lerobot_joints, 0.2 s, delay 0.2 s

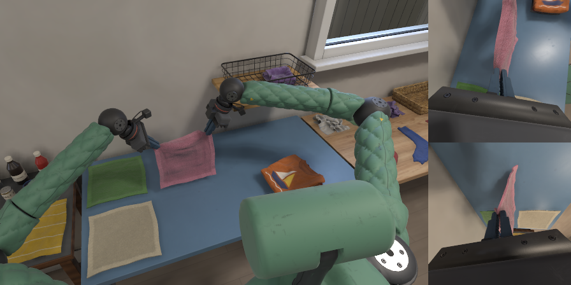R joints 101 46 -87 111 -82 72 -25, 755 -97 1040, 22 37 -90, -97 2 -22, 6. L joints 83 49 -66 111 100 -72 -35, 758 115 1038, 17 -59 -79, -97 2 -22, 4. Torso joints 531. Base. Camera -73 221 1714, 71 -29 -64, -39 -92 -1
{"right_j1.pos": 101.2, "right_j2.pos": 46.4, "right_j3.pos": -86.8, "right_j4.pos": 111.1, "right_j5.pos": -81.8, "right_j6.pos": 72.4, "right_j7.pos": -25.2, "right_grip.pos": 5, "left_j1.pos": 82.6, "left_j2.pos": 49.4, "left_j3.pos": -66.1, "left_j4.pos": 110.7, "left_j5.pos": 100.2, "left_j6.pos": -71.5, "left_j7.pos": -35.0, "left_grip.pos": 4, "t1.pos": 531.5, "forward.pos": 0.0, "left.pos": 0.0, "turn_left.pos": 0.0}

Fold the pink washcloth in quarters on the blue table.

{"right_j1.pos": 101.0, "right_j2.pos": 45.8, "right_j3.pos": -86.7, "right_j4.pos": 109.7, "right_j5.pos": -82.6, "right_j6.pos": 72.2, "right_j7.pos": -26.2, "right_grip.pos": 7, "left_j1.pos": 82.5, "left_j2.pos": 48.8, "left_j3.pos": -65.9, "left_j4.pos": 109.2, "left_j5.pos": 99.6, "left_j6.pos": -71.5, "left_j7.pos": -36.2, "left_grip.pos": 0, "t1.pos": 531.4, "forward.pos": 0.0, "left.pos": 0.0, "turn_left.pos": 0.0}
